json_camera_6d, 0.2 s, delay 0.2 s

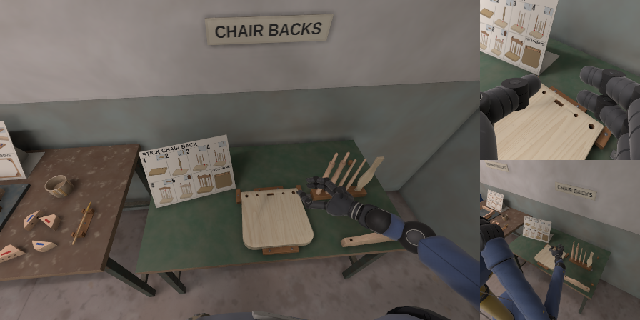R 265 113 866, -65 -30 70, 72 -52 46, 43, tips 0 -34 176, 15 32 178, -15 32 178. Base. Camera 998, -1 -66 -75
{"arm": {"position": [0.265, 0.113, 0.866], "rotation": [-0.228, -0.801, -0.554, 0.722, -0.521, 0.456], "gripper": 0.043, "thumb": [0.000, -0.034, 0.176], "index": [0.015, 0.032, 0.178], "middle": [-0.015, 0.032, 0.178]}, "base": [0.000, 0.000, 0.000]}

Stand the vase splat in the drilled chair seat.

{"arm": {"position": [0.362, 0.103, 0.881], "rotation": [-0.171, -0.816, -0.553, 0.841, -0.413, 0.349], "gripper": 0.043, "thumb": [0.000, -0.034, 0.176], "index": [0.015, 0.032, 0.178], "middle": [-0.015, 0.032, 0.178]}, "base": [0.000, 0.000, 0.000]}
